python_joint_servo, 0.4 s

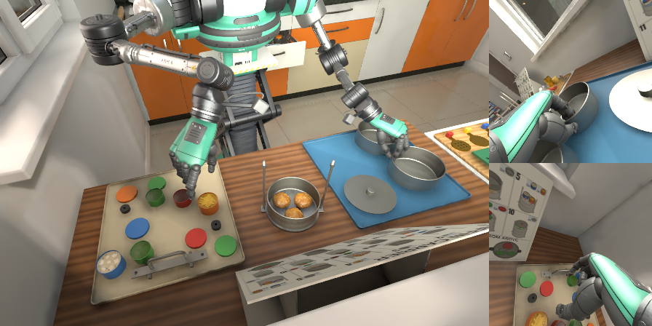R joints 97 48 -92 89 52 -90 85, 601 -301 207, -6 -9 -99, 72 -70 2, 46, tips 15 5 124, 15 88 125, 6 43 74, -10 40 66, -22 39 59. L joints 21 30 -25 99 -16 -69 63, 584 293 49, 29 17 -94, -80 -49 -34, 0, tips 15 -39 124, 24 -53 126, 7 -53 125, -9 -40 64, -21 -39 59. Torso joints 254. Base. Camera 987 -325 624, -68 22 -70, 35 94 -5
right.servo_j([1.690, 0.831, -1.614, 1.555, 0.903, -1.575, 1.476])
right.gripper.move(0.046)
right.move_thumb(0.015, 0.005, 0.124)
right.move_index(0.015, 0.088, 0.125)
right.move_middle(0.006, 0.043, 0.074)
right.move_ring(-0.010, 0.040, 0.066)
right.move_little(-0.022, 0.039, 0.059)
left.servo_j([0.375, 0.517, -0.440, 1.728, -0.275, -1.211, 1.105])
left.gripper.move(0.000)
left.move_thumb(0.015, -0.039, 0.124)
left.move_index(0.024, -0.053, 0.126)
left.move_middle(0.007, -0.053, 0.125)
left.move_ring(-0.009, -0.040, 0.064)
left.move_little(-0.021, -0.039, 0.059)
torso.move(0.254)
base.move(0.000, 0.000, 0.000)

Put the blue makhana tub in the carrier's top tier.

right.servo_j([1.625, 1.056, -1.639, 1.535, 0.880, -1.275, 1.406])
right.gripper.move(0.045)
right.move_middle(0.006, 0.044, 0.073)
right.move_ring(-0.010, 0.040, 0.065)
right.move_little(-0.021, 0.039, 0.059)
left.servo_j([0.386, 0.529, -0.428, 1.789, -0.245, -1.267, 1.069])
left.move_thumb(0.022, -0.082, 0.096)
left.move_index(0.018, -0.030, 0.113)
left.move_middle(0.004, -0.030, 0.110)
left.move_ring(-0.009, -0.040, 0.060)
left.move_little(-0.021, -0.040, 0.055)
